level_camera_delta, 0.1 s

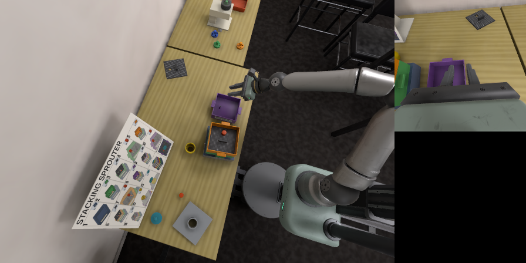R 198 783 447, -71 68 19, 26 0 97, 30. Base. Camera 906, 4 96 29, 100 -4 0

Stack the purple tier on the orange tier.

R505524510500500500500
